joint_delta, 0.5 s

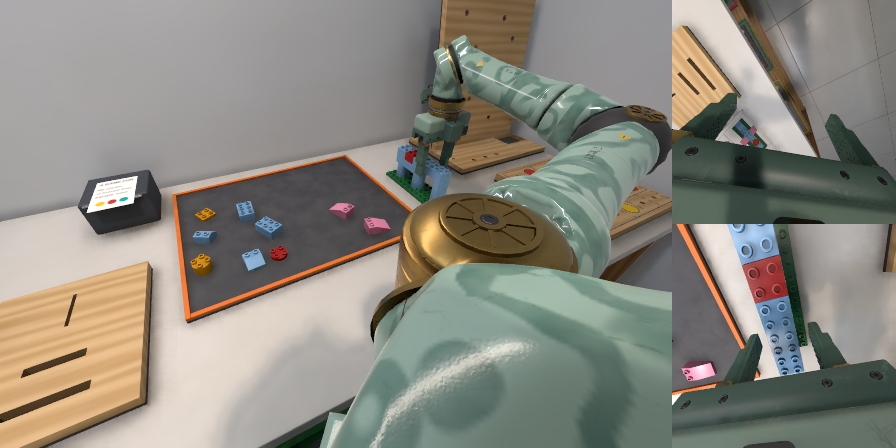R joints 108 130 -79 89 -131 122 -36, 166 -710 79, -1 -1 -100, -74 -67 1, 58. L joints 151 29 -100 98 163 -116 106, 511 110 236, 1 0 -100, 0 100 0, 110. Torso joints 112. Base. Head -73 39. Camera 207 -82 389, 23 -74 -64, -96 -29 0

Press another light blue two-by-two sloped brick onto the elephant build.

R448491575505501556506500 L502499500499502499500500 T499 B500500500
